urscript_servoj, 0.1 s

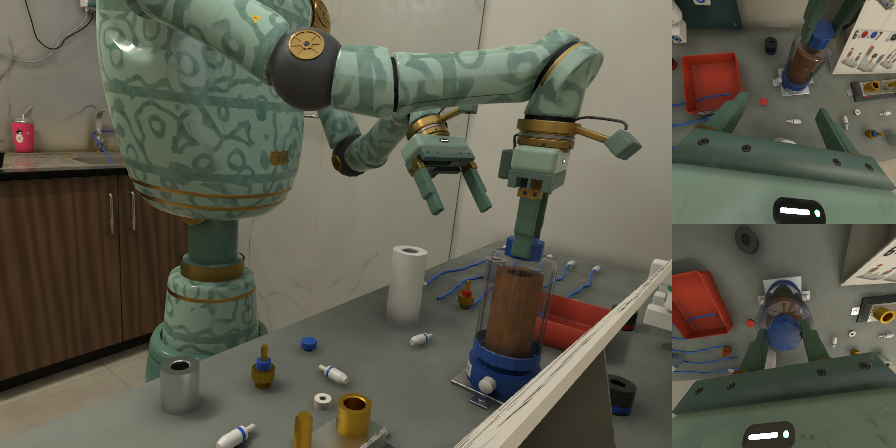R joints 62 0 -38 48 76 -124 -101, 578 -101 1002, -1 0 -100, -13 -99 0, 44. L joints 23 10 -38 113 43 -95 -139, 470 19 1017, 57 -37 -74, -55 -84 0, 95. Torso joints 448. Base. Camera 596 -728 1144, -40 89 -23, 90 43 8
servoj([1.0807, -0.0035, -0.6671, 0.8394, 1.3216, -2.1607, -1.7709]) # right
rq_move(153) # right
servoj([0.4030, 0.1812, -0.6689, 1.9699, 0.7462, -1.6537, -2.4258]) # left
rq_move(35) # left
set_torso([0.448])
set_base([0.000, 0.000, 0.0000])

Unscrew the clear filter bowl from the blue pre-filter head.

servoj([1.0927, 0.0079, -0.7001, 0.8475, 1.3559, -2.1631, -2.2326]) # right
rq_move(176) # right
set_base([0.000, 0.000, -0.0001])
